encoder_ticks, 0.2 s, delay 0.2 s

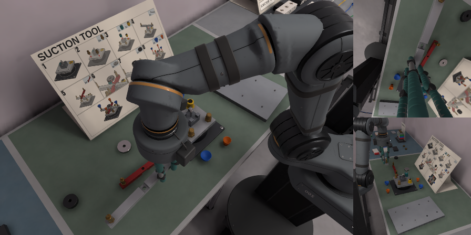R joints 62 -28 12 96 -25 85 -122, 407 -320 127, 0 0 -100, 90 -44 0, 30. Torso joints 674. Camera 550 -136 675, -41 -41 -82, -71 70 0
2750,1730,2189,3145,1769,3010,661,30,674

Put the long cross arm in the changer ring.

2828,1749,2101,3165,1734,3096,546,0,674
